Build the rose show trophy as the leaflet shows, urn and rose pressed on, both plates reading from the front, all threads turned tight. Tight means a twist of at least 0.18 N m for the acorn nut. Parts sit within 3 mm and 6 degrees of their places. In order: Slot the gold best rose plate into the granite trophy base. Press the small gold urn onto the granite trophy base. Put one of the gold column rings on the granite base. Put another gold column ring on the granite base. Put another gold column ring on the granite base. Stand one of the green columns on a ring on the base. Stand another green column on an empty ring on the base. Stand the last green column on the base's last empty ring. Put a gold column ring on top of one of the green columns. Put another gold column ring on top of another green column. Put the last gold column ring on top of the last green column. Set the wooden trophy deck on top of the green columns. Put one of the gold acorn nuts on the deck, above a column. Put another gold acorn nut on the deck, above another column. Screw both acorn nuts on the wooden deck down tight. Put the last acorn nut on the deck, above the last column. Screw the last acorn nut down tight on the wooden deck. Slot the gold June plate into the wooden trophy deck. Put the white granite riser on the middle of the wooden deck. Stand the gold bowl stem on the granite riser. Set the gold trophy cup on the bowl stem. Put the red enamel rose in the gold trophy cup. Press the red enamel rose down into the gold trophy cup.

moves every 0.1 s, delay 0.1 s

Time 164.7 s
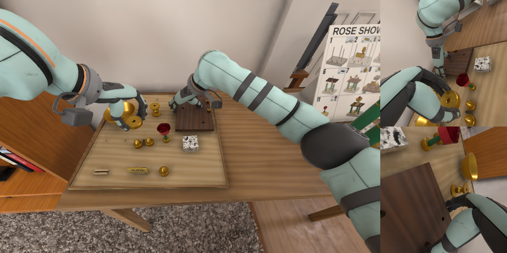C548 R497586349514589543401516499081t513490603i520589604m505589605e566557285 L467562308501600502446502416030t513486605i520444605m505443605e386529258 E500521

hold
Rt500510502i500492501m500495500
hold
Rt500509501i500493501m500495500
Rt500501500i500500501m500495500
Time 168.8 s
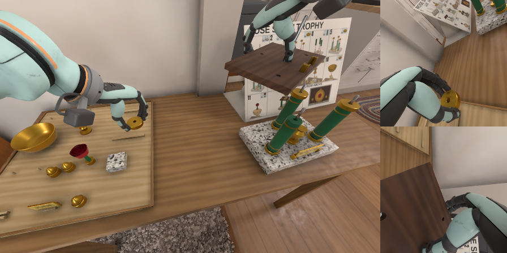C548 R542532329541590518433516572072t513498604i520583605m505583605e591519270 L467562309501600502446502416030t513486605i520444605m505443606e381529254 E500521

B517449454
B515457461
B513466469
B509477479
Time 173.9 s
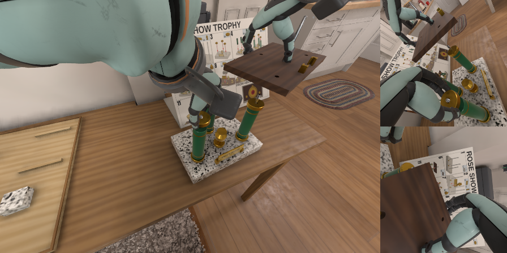C548 R541532329541590518433516572072t514498604i520583605m505582606e596519270 L506549298500600503446502416030t513486605i520444605m504443605e418514275 E500521

L499503499
Rt499515501 L499503499
L500504499
L500504499t499488498i500505499m501506498
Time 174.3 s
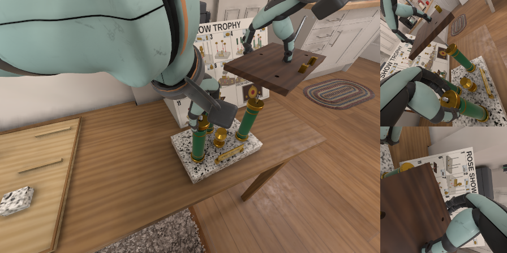C548 R541532329541590518433516572072t514498604i520583605m505582606e596519270 L505551299500600503446502416030t513486605i520444605m504443605e418515276 E500521

L499504499t499490498i500504499m501505498
L499502499
L499500499
Lt501488498i499504499m499506498
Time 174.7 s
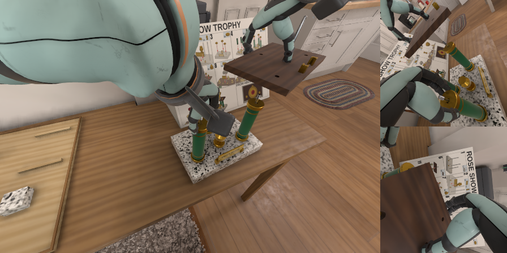C548 R541532329541590518433516572072t514498604i520583605m505582606e596519270 L506553299500600503446502416030t512486604i521444605m505443605e418516276 E500521

Rt498515501m500493500 Lt501489499
Lt501487498
Lt500494499i500502499m500503499
L499498499t499500500i501500500m501500500
Lt500501500i500499500m501499500
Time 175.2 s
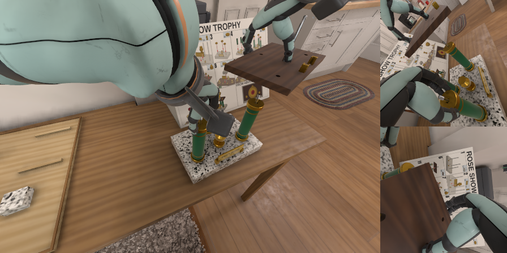C548 R541532329541590518433516572072t513498604i520583605m505582606e596519270 L505553299500600503446502416030t512486604i521444605m505443605e418516276 E500521

Lt500502500i500498500m500498500
L500492499t500502500i500497500m500498500
L500481499t500503500i500497500m500497500
L494478500t500507500i500489500m500489500
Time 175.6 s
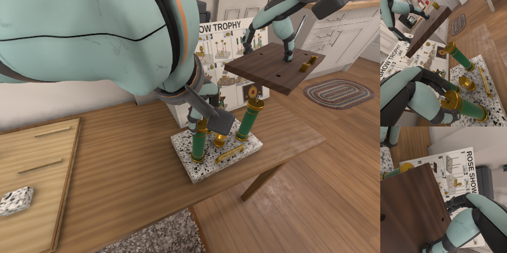C548 R541532329541590518433516572072t513498604i520583605m505582606e596519270 L506552299500600503446502416035t512489604i521442605m505441605e418516276 E500521

L483481503500499500500t501504500i499489500
L471493506500497500500t501501500
L462509509500497500500
R493499497500502499500 L459519510499497500500t500498500
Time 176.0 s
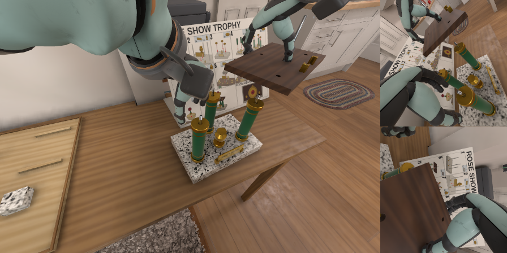C548 R541532329541590518433516572072t513498604i520583605m505582606e596519270 L498546300500600503448502415050t512493604i520431605m505431605e412514273 E500521

R484502493500505499500 L458521510499496500500
R473504488500507499500 L458520510500496501500
R463507484500510499500 L459520510500497501500
R458509482501512499500t501515501 L463518509500497500500
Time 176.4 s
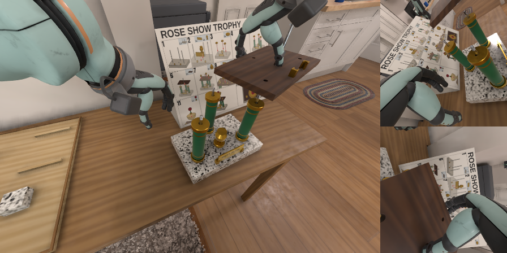C548 R535534327543589515438517577072t512498604i520583605m505582606e592516271 L480555305500600502452502412049t513492604i520430605m505430605e397522266 E500521

R457509482501513499500 L470514507500497500500
R465510485500511499500 L482508504
R478513489500507499500 L493502501
R490511494500503500500
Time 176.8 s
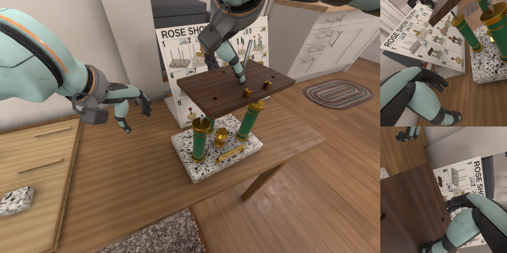C548 R518539320547588508454517587072t513498604i520583605m505582606e578510275 L467562309500600502455502411049t513492604i520430605m505430605e388527260 E500521

R497503497
R500499498
hold
hold
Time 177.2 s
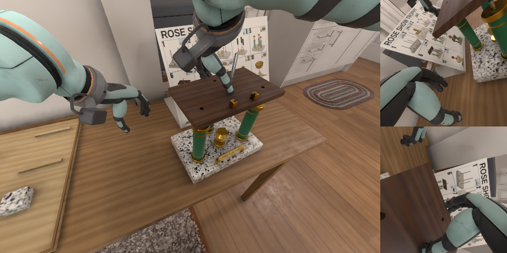C548 R514543318547588506456517588072t514498604i520583605m505582606e575510275 L467562309500600502455501411049t513492604i520430605m505430605e387527259 E500521

hold
hold
L502498498
L503498498
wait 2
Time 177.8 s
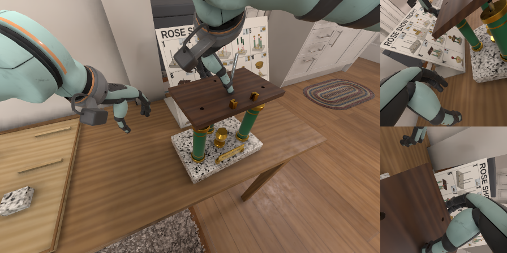C548 R514543318547588506456517588072t514498604i520583605m505582606e575510275 L467562309500600502455501411049t513492604i520430605m505430605e388527260 E500521

L500498499
hold
R501499499500500501500
R501501499
R501502499
R500502499t499515501m500494500
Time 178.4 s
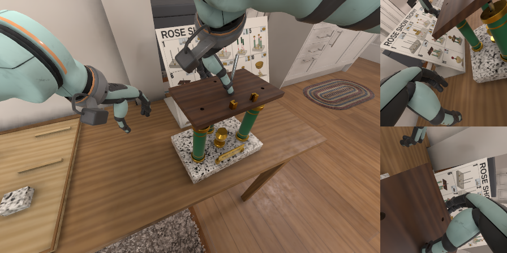C548 R515543318546588506456517588072t514498604i520583605m505582606e576510275 L467562309500600502455501411049t513492604i520430605m505430605e388527260 E500521

R500503499
R500503499
R501503499
R501503498
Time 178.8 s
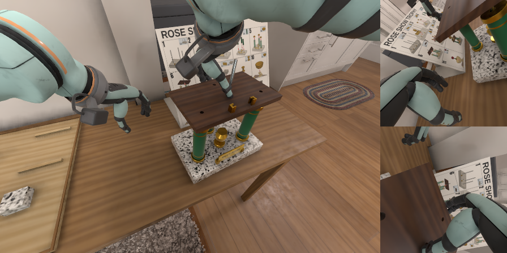C548 R514546318546588506456517588072t513498604i520583605m505582606e576511276 L467562309500600502455501411049t513492604i520430605m505430605e388527260 E500521

R500503498
R500502499
R500502499
R501502498
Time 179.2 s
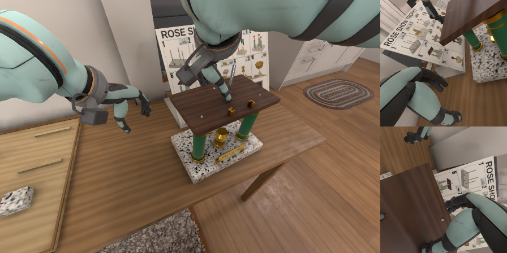C548 R514548318546588506456517588072t513498604i520583605m505582606e576512276 L467562309500600502455501411049t513492604i520430605m505430605e388527260 E500521

R501503498
R500503499
hold
hold
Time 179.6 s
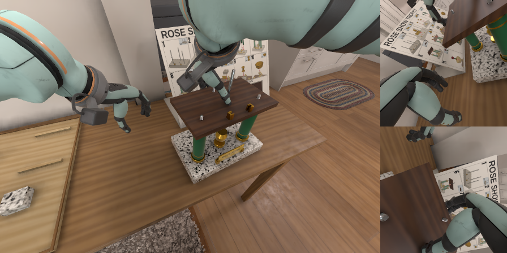C548 R514550318546588506456517588072t513498604i520583605m505582606e577513277 L467562309500600502455501411049t513492604i520430605m505430605e388527260 E500521

hold
Rt499507501i500496501m500497500
R501498499t501500500i501500500m500500501
Rt500499500i500501500m500501500
Rt500499500i500502500m500502500
Rt500498500i500502500m500502500
R501496499t500498500i500502500m500503500
R501487499t500494499i500504499m500505500
R500476498
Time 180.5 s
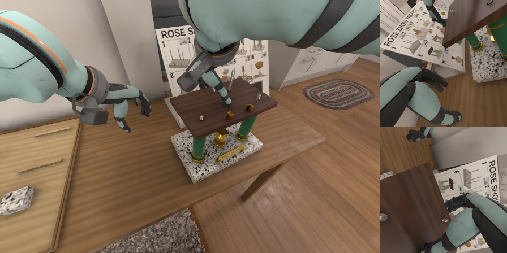C548 R515550319546588506456517588079t513494604i521586605m505585606e577513277 L467562309500600502455501411049t513492604i520430605m505430605e388527260 E500521

R500464498i499502499m500503499
R501455498
R503452495500500501500
R506456490500499502500
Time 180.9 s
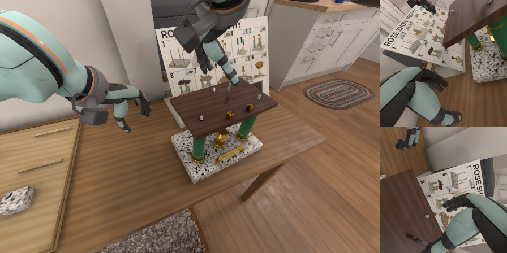C548 R515535318546588506456517588081t513489603i520589604m505589605e574506273 L467562309500600502455501411049t513492604i520430605m505430605e388527260 E500521

R514472478500498505500
R522489465499497508500e536502488
R527498459497496509500t500501500
R528502458497496509500
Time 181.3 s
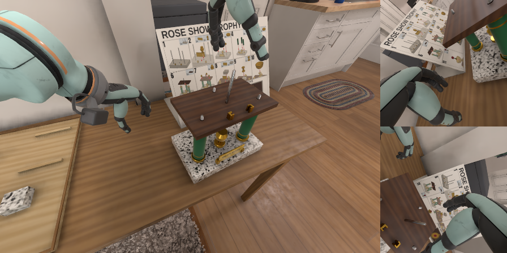C548 R520523309539592507452514587081t513489603i520589604m505590605e583501267 L467562309500600502455501411049t513492604i520430605m505430605e388527260 E500521

R525507459497497509500
R522512463497497508500
R515517476497498506500
R507519489
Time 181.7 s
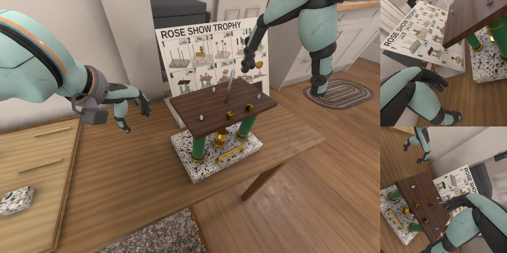C548 R530527292526596507445509583081t513490603i520589604m505590605e601505258 L467562309500600502455501411049t513492604i520430605m505430605e388527260 E500521

R502513496
R500504498499500500500
hold
R500498498
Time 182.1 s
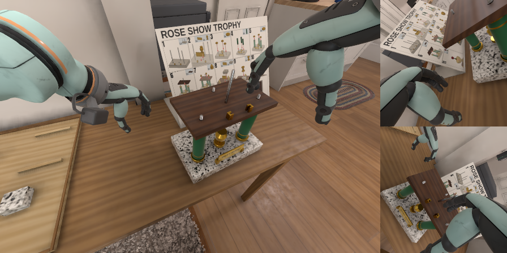C548 R532532289524597505444509583081t513490603i520589604m505590605e605508256 L467562309500600502455501411049t513492604i520430605m505430605e388527260 E500521

hold
hold
hold
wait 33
B499503503
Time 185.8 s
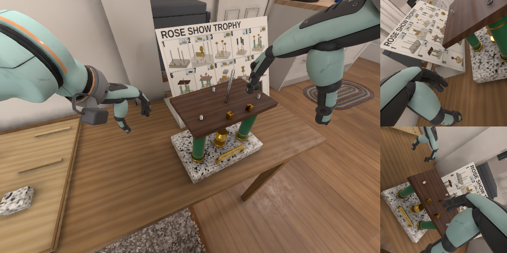C548 R532532289524597505444510583081t513490603i520589604m505590605e605508257 L467562309500600502455501411049t513492604i520430605m505430605e388527260 E500521

B495512512
B490524523
B485536532
B480545541
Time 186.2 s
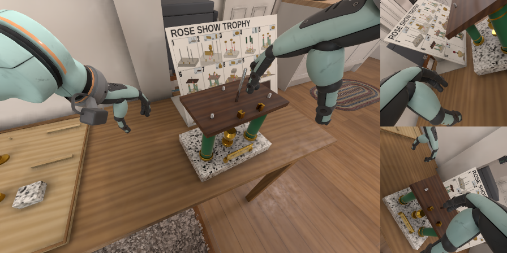C548 R532533289523597504444509583081t513490603i520589604m505590605e603508256 L466562309499600502455501411049t513492604i520430605m505430605e385527259 E500521

B477551548
B475554551
B475555552
B476554551
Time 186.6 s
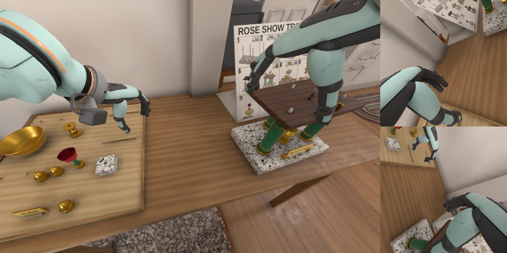C548 R532532289524597504444510583081t513490603i520589604m505590605e605508256 L467562309500600502455501411049t513492604i520430605m505430605e388527260 E500521

B478549547
B481542541
B485533532
B490523521
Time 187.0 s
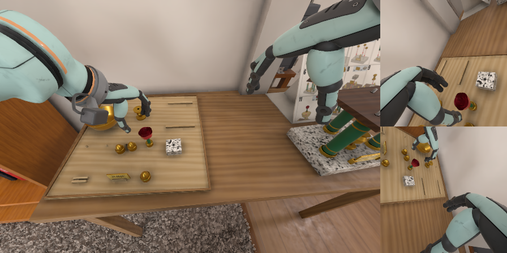C548 R532532289524597505444510583081t513490603i520589604m505590605e607508257 L468562309500600502455502411049t513492604i520430605m505430605e389527260 E500521

B496511509
hold
hold
hold
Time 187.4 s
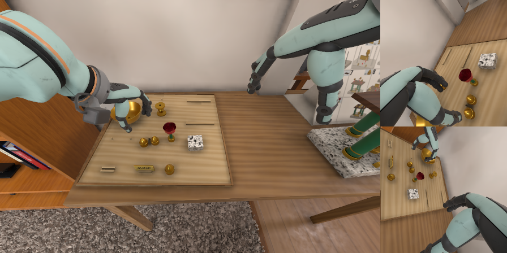C548 R533533290524597504445510583081t513490603i520589604m505590605e606509257 L468563309500600502455501411049t513492604i520430605m505430605e389527261 E500521

hold
hold
hold
hold
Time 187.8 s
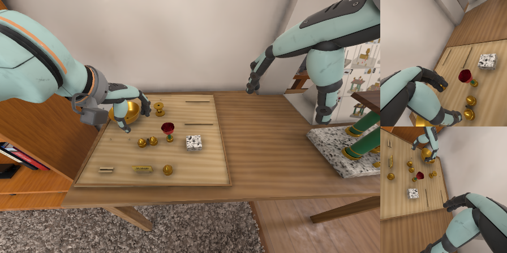C548 R532532289524597505444510583081t513490603i520589604m505590605e605508257 L467562309500600502455501411049t513492604i520430605m505430605e388527260 E500521

hold
hold
hold
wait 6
Rt499509501i500492501m500496500 L502507502500498500500t500499500i500501500
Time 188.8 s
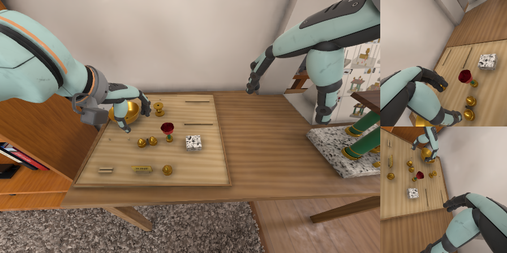C548 R532532289524597505444510583081t513490603i520589604m505590605e605508257 L467562309500600502455501411049t513492604i520430605m505430605e388527260 E500521

Rt499515501i500486501m500490500 L505517505499496500500t500495500i500503501m500502500
Rt500516501i500485501m500488500 L507525509499494500500t500498500i500502500
Rt500514500i500487500m500488500 L508530510500493499500t500496500i500502500m500502500
Rt500506500i500494500m500488500 L506527506500495499500t500501500
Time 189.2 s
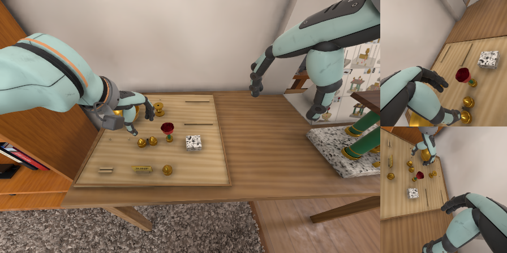C548 R532532289524597505444510583064t513503604i520576605m505581605e605508257 L469570312499600500460500408044t513489604i520432605m505431605e390530263 E500521

Rt500505500i500495500m500495500 L503520503500497500500t500501500
Rt500502500m500495500 L501510500t500501500
Rt500503500i500499500m500499500
Rt500507500i500497500m500497500
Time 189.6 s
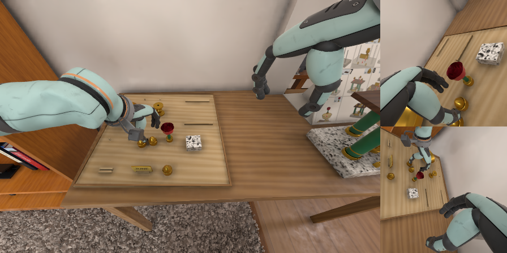C548 R532532289524597505444510583047t513510604i520569605m505571605e605508256 L471579314500600500466500406044t513489604i520433605m505432605e392535266 E500521

Rt500501500i500499500m500499500
Rt500499500m500498500
Rt500497500
hold
R499499499 L499499499
hold
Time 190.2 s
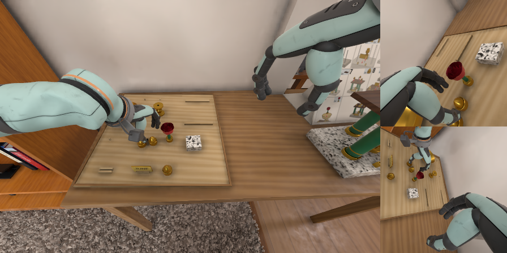C548 R532532289524597505444510583044t513512604i520567605m505568605e605508256 L471579314500600500466500406044t513489604i520433605m505432605e392535266 E500521

hold
hold
L500507499t500495500i500505500m500505500
L500517499
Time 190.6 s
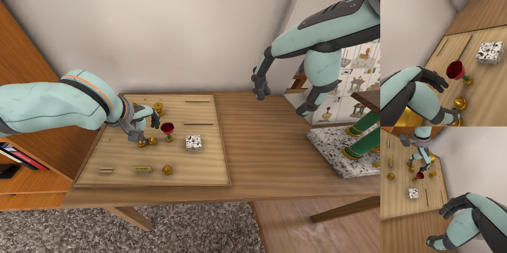C548 R532533289524597505444510583044t513511604i520567605m505568605e605508257 L470580314500600500466500406044t513489604i520433605m505432605e392535266 E500521

L501521499t500495500i500505500m500505500
L501520499t500496500i500505500m500505500
L500512499t500496500i500504500m500505500
Lt500496500i500504500m500505500
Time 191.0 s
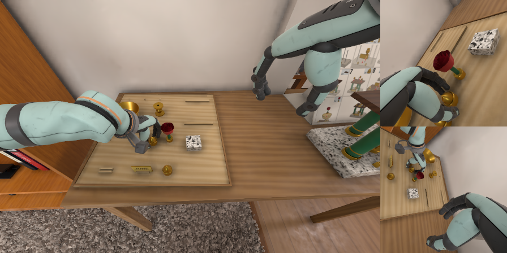C548 R532533289524597505444510583044t513511604i520567605m505568605e605508257 L471589314500600500465500406031t513483604i520440605m505439605e392540267 E500521

Lt500496500i500504500m500505500
R499500499 Lt500496500i500504500m500505500
R492507499500499501500 Lt500496500i500504500m500505500
R483515500499499503500 Lt500496500i500504500m500505500
